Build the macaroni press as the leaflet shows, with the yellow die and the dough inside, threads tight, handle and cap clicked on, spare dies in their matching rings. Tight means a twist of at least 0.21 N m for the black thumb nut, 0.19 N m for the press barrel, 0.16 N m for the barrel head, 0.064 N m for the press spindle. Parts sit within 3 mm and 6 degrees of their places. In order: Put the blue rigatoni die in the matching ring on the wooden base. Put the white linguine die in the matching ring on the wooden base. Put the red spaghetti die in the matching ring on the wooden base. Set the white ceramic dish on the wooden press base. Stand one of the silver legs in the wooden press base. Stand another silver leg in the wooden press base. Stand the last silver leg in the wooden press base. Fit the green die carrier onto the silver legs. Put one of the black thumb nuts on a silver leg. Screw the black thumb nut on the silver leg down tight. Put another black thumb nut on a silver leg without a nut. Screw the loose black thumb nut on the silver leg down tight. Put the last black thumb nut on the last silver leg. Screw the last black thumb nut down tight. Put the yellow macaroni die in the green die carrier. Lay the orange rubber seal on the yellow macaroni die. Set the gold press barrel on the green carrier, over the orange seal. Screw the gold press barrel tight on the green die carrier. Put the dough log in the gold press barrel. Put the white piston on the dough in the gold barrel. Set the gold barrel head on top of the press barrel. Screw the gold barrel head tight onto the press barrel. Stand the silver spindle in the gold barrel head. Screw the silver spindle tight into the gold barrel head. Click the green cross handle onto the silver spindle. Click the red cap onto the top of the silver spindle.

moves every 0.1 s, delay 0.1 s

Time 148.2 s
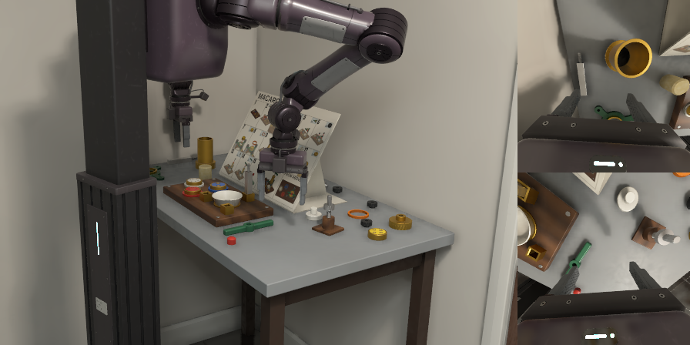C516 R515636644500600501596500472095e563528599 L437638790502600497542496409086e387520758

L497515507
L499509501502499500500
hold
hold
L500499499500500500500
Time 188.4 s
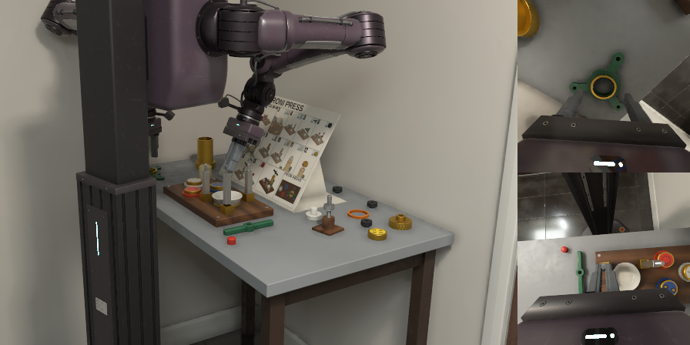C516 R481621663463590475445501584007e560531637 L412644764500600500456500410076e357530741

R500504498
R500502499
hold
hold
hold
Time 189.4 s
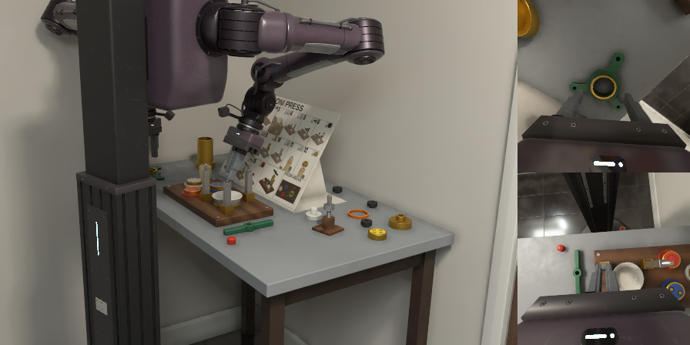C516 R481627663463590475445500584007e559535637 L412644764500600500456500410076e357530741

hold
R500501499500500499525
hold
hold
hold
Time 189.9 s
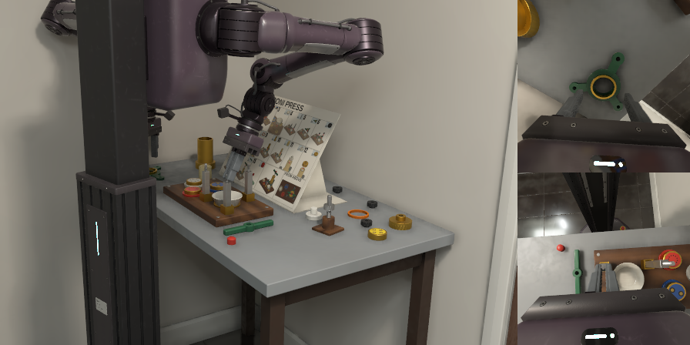C516 R480627663464590475445501584007e559535638 L412644764500600500456500410076e357530741

hold
hold
R500499498
hold
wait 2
R512499500503499501500 L501508498
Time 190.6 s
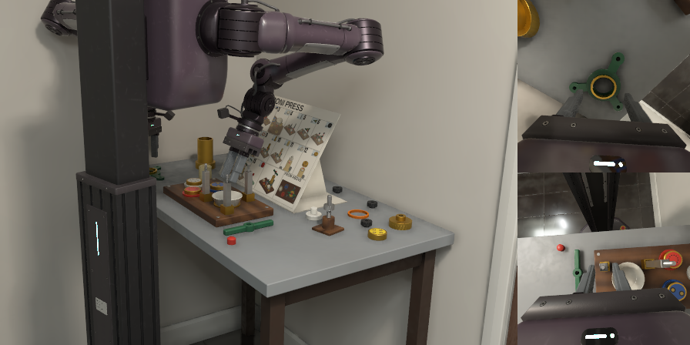C516 R481628663464590475445501584032e559535638 L412644764500600500456500410076e357530741

R526498502507496501500e509487479 L502516498
R536498502512492501500 L502518498
R540499503517489501506 L501516499
R540500502520488501500 L500511499
R539501502520487500500 L499506498500500499460
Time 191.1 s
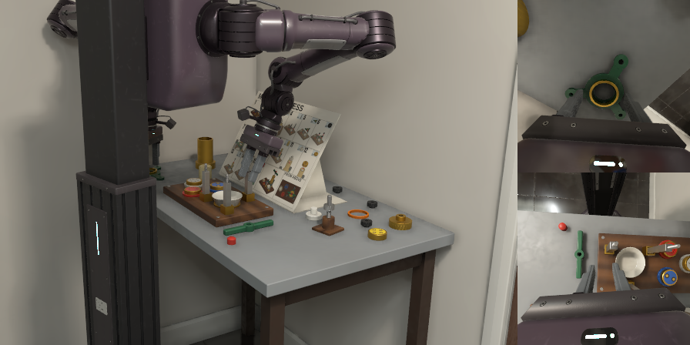C516 R495627665464592487436486576032e564529624 L412651764500600500456500410076e360532744

R539503502520486499500 L499502498500500499460
R540504502520486499500 L500501499500500500460
R541504503520486499500
R541505504519487498500 L500499499
R541506506519487497500 L500499499500500500460
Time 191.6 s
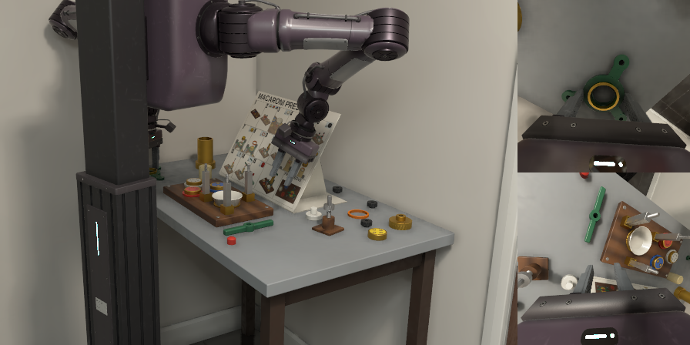C516 R517629666464592513420462547038e564527596 L412653764500600500456500410068e361532745

R541507507518487497500 L500499499500500500460
R541508509517487496500 L500499499500500500490
R542509513517488495500 L500499499500500500490
R541510517516488495500 L500499499500500500490
R539511521515488494500
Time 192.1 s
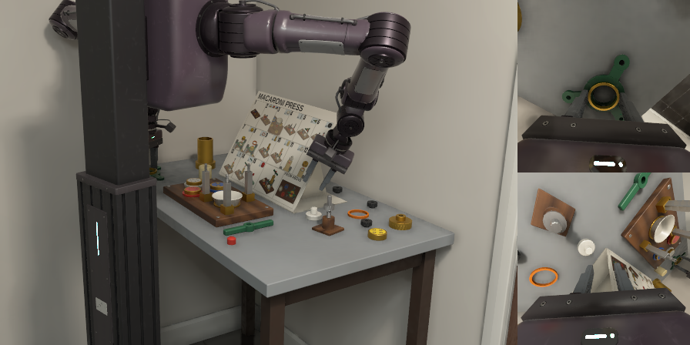C516 R540633672464587535410458513038e561529586 L412653764500600500456500410058e361532745

R536511527514489493500
R532512532512490492500
R527512537511490492500
R521511542511490491500
R514509545510491490500
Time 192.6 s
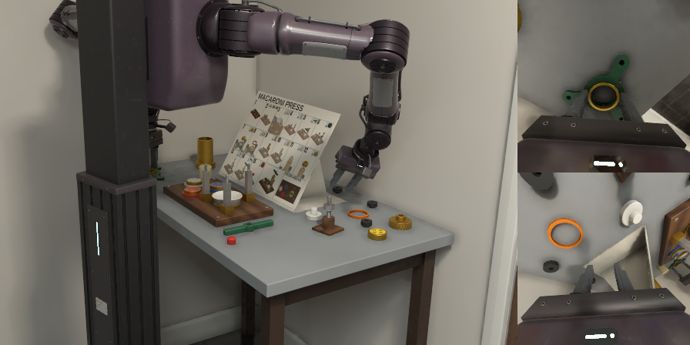C516 R559640688465581548406469484038e564534598 L412653764500600500456500410058e361532745

R508508547509492489500
R502506548509492489500 L499499499
R498504548509492489500
R496502541507494491500
R495501531505496493500
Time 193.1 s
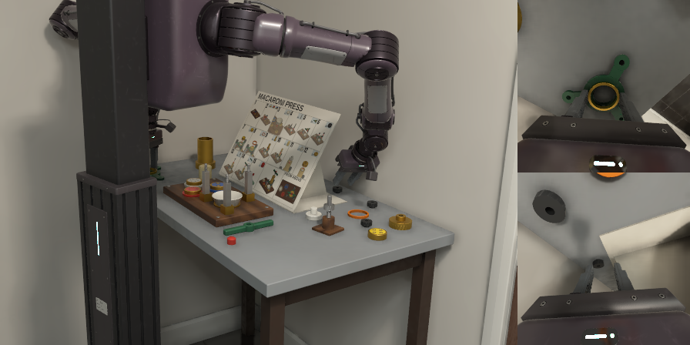C516 R563644715472578557407492464038e563541618 L412653764500600500456500410058e361532745

R496500519
R497499510
R499499503501500500500
hold
hold
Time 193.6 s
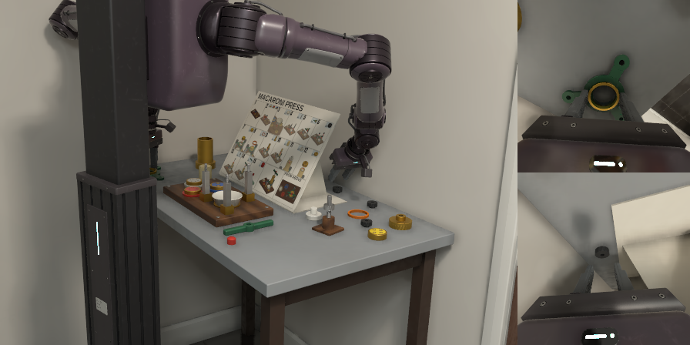C516 R561645725474576559408500460038e562543625 L412653764500600500456500410058e361532745

hold
hold
hold
L502487497
L505474493500501500500
L513467483501503500500
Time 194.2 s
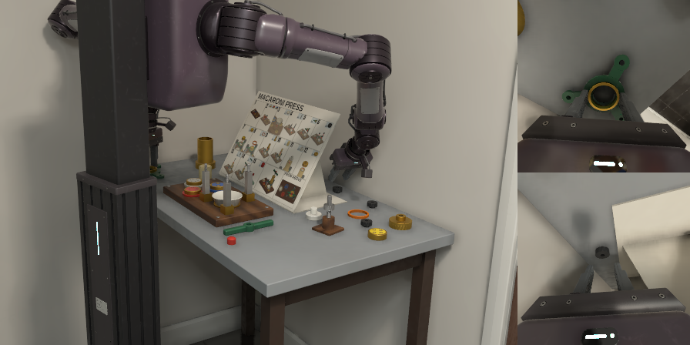C516 R561645725474576559408500460038e562543625 L413650764500600500456500410058e360532744

L521466472501505500500
L525468466500507500500
L527473465499508500500
L528476464500509500500
L529477463500509500500
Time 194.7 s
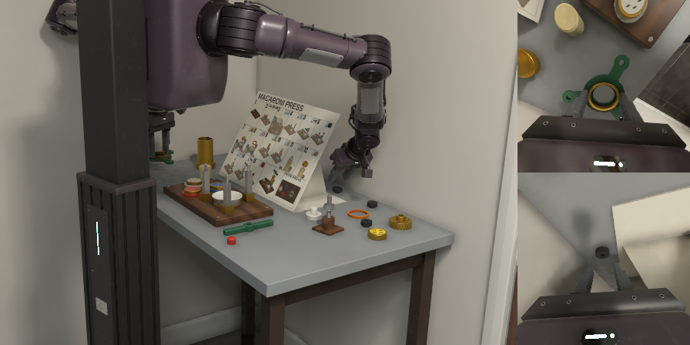C516 R561645725474576559408500460038e562543625 L425634748500600500446500416058e359530743

L528479462500509500500e528502521
L528480462500510500500
L528480463500511500500
R500499499 L528482461499511500500
L530483461499510500500e559497523
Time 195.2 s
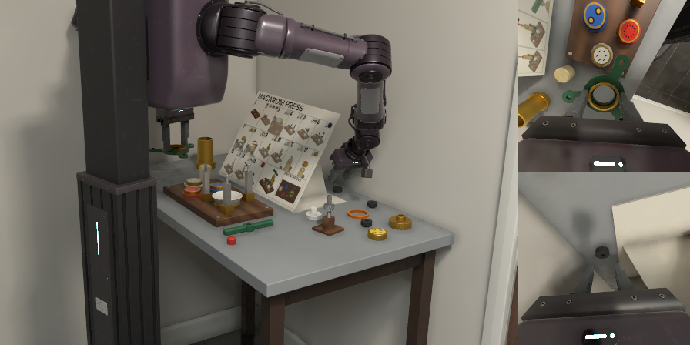C516 R561645725474576559408500460038e562543625 L441623728500600500431500428058e374531753

L530483461500510500500e569487521
Re499501502 L529483461500511500500e575475514
L529484461500511500500e578467504
L529485461500510500500e576471494
L529487460500509500500e570480487
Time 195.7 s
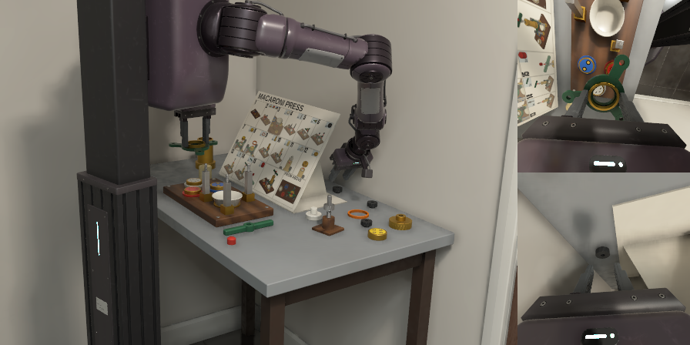C516 R561645725474576559408500460038e562543625 L457615708500600500418500443058e412522762

L530488459499509499500e565479478
L529490460499509500500e559483473
L529493460500508500500e553493472
L529497461500506499500e547501470
L522504470500504499500
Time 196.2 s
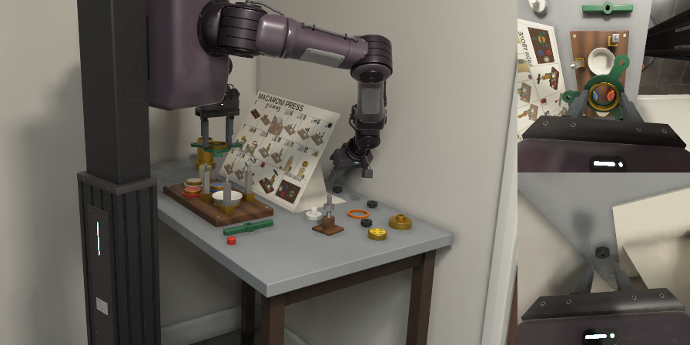C516 R561645725474576559408500460038e562543625 L474611686499600500410500457058e448513750

L513510482499503500500
L505511492
L500508499
L498503500500500499500
hold
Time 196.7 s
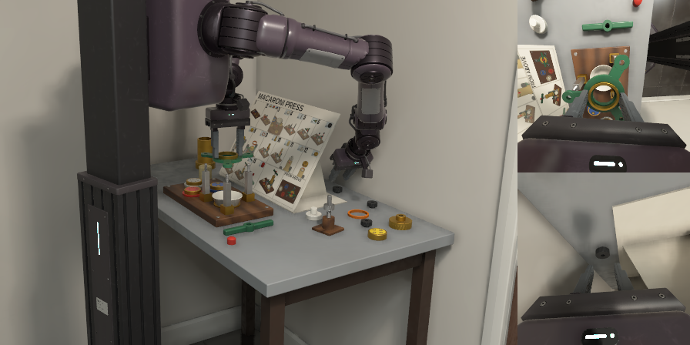C516 R561645725474576559408500460038e562543625 L479616679499600500409499460058e459517743

hold
hold
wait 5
L498498500
hold
hold
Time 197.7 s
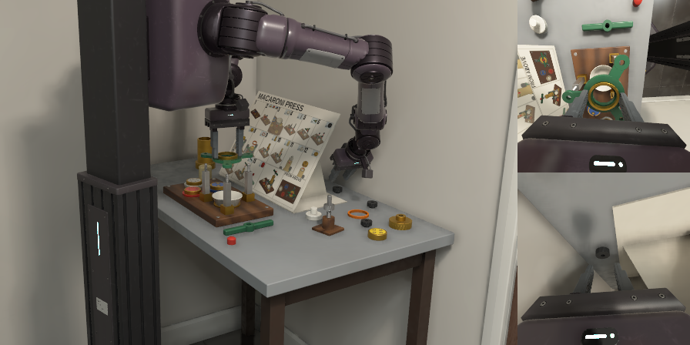C516 R561645725474576559408500460038e562543625 L479616679500600500408500460058e459517743

hold
L498505500501501500500
L499511500
L499511500
L499507500
L498504500
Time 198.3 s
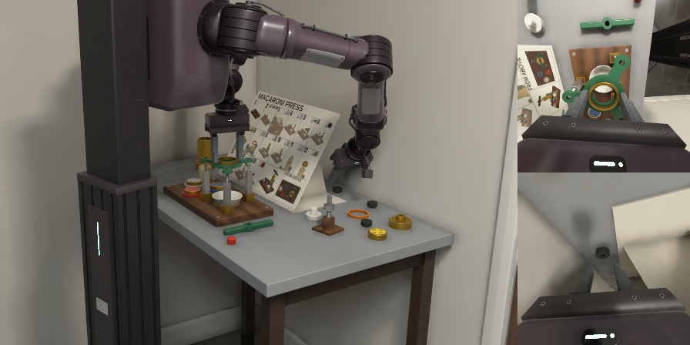C516 R561645725474576559408500460038e562543625 L479620679500600501408500461058e460520742

L498503500
hold
hold
hold
L499504500
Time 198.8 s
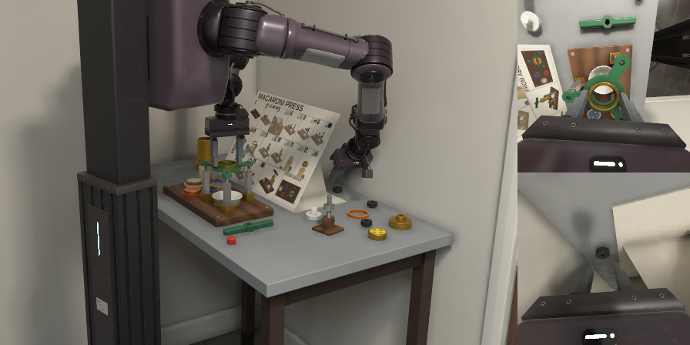C516 R561645725474576559408500460038e562543625 L479622679500600501408500461058e460521742

L499510500
L498510500
L498506500
hold
hold
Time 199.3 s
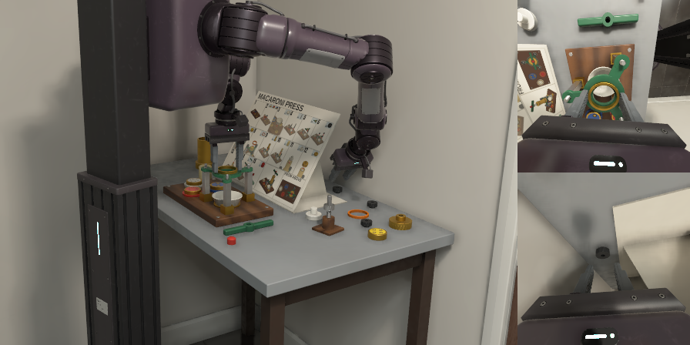C516 R561645725474576559408500460038e562543625 L479626679500600501408500461058e461524741

hold
L499500500500500500512
hold
hold
hold
hold
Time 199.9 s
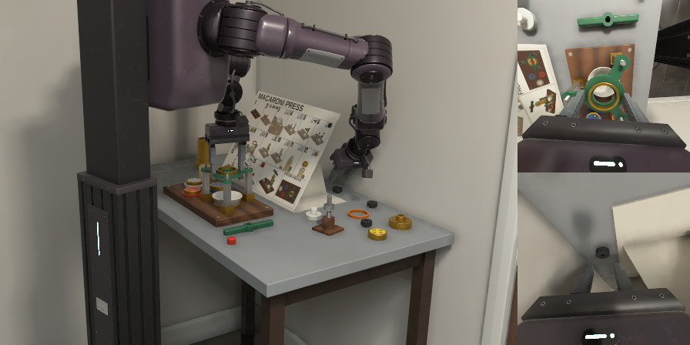C516 R561645725474576559408500460038e562543625 L479627679500600501408500461070e461524741

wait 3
R498506501500500499500 L498489503500499499500
R498513502 L497479508500497499500
R498516502 L495475521500493500500e478479516
R499514501500501499500 L493476533500489500500
R498511500 L492479539500486500500
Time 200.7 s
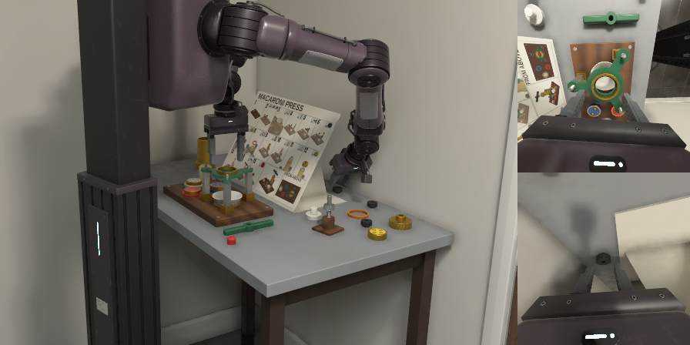C516 R561650725474576559408500460038e560546628 L478620684500600501410500456070e456519745

R498506500500500500462 L492482539500485500500
R499502499 L492483539500484500500
L492484538500482500500
L492485538500482500500
L492486539500482500500
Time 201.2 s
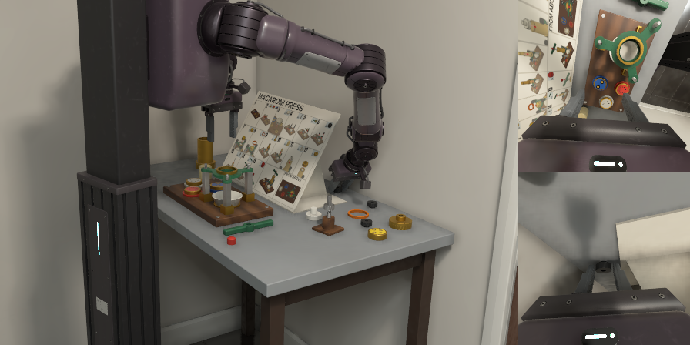C516 R561653725475576559408500460029e559549629 L475609705500600500427500431070e431512757

L492486540500482500500e461490504
L493486541500483500500e466483499
L493486541500485500500e468487498
L492486540500487500500
L493489534500490501500
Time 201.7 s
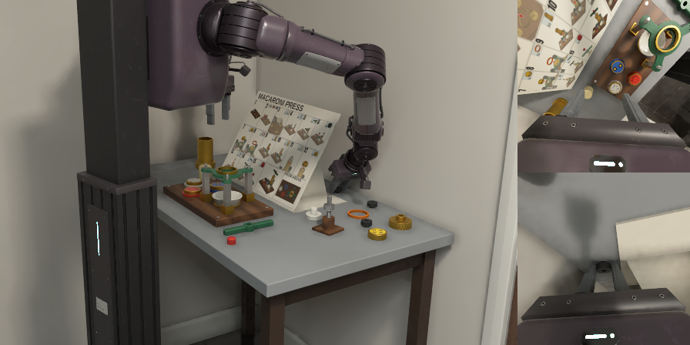C516 R561653725475576559408501460028e559549629 L471602728500600500453500412070e409506759

L495492526500493501500
L497495514
L499497503501499500500
hold
hold
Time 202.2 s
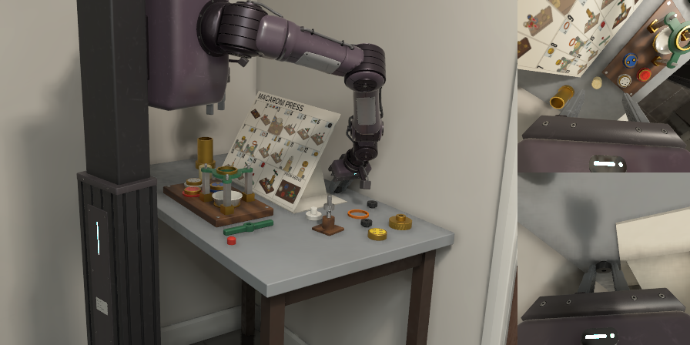C516 R561653726475577559408501461028e559549629 L468598740500600499463499407070e401506759

L499500499
hold
R499499500
L500500499
R499498500
hold
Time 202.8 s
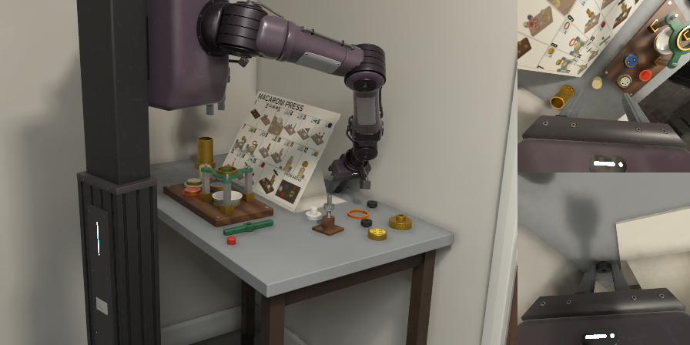C516 R561653726475576559408501460028e559549629 L469598739500600500463500407070e401506759

R499499499
hold
R500496493
R503489482500498502500
R504483470500496504500
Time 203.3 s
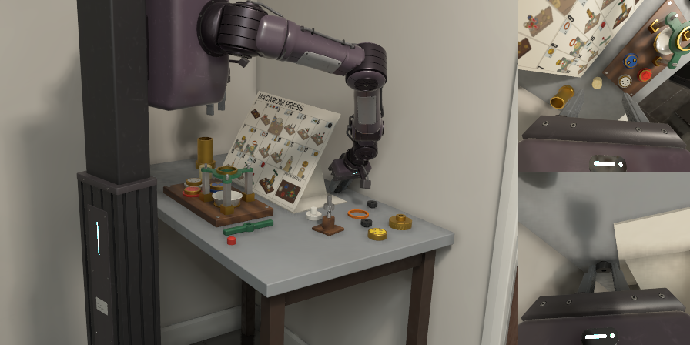C516 R561652724475576559408500460028e560548628 L469599740500600500463500407070e402506759

R503480460499493506500
R500478455499492508500
R496478454499491507500
R491478453499491506500
R487478454499490505500e501485469
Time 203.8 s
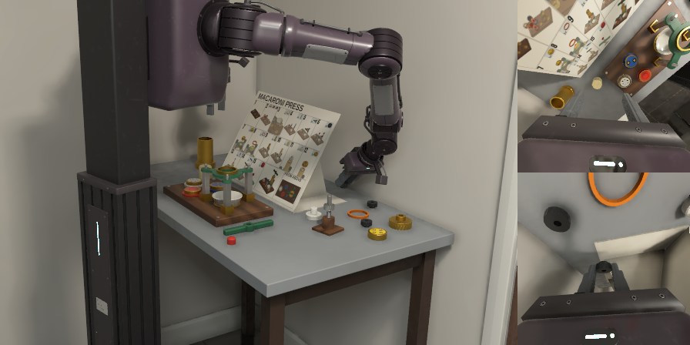C516 R561641702459574554415490449028e564538612 L469598739500600500463500407070e402506759

R482478455499489503500e500490468
R477478458499489502500e498490469
R471479462499488501500e495490472
R466480467499486499500e495492477
R462482475500485497500e496491484
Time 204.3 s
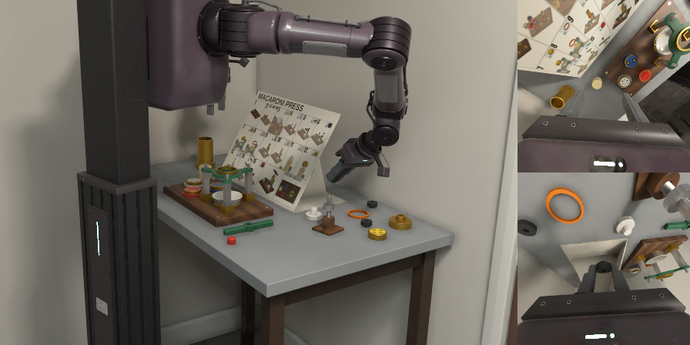C516 R550630679447573543427486433028e563531593 L469598739500600500463500407070e402506759

R458484483501484496500e499491492
R456486492502483496500e501492502
R455488499502483497500
R455490506502484497500
R456491512503484497500
